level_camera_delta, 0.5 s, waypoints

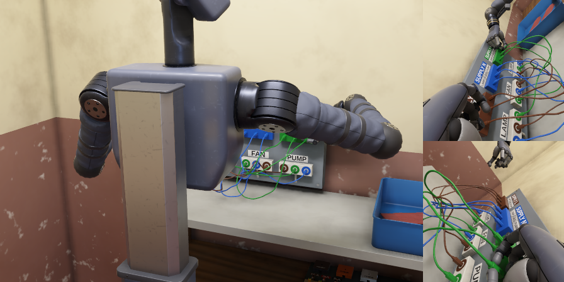R 314 468 1564, -21 91 36, -88 -34 35, 0, tips 19 36 106, 19 56 108, 6 45 62, -10 43 56, -22 42 51. L -112 417 1631, 35 91 23, -94 34 6, 32, tips 16 -15 108, 16 -79 109, 7 -44 74, -10 -40 66, -21 -39 60. Base. Camera 673, 0 28 96, 100 2 0

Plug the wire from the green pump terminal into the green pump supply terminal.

R499500498500501500501t500498500i500501500r500500500l500499500 L501501501500500500501t500500500i500500500m500500500r500500499l500500500 B500500500
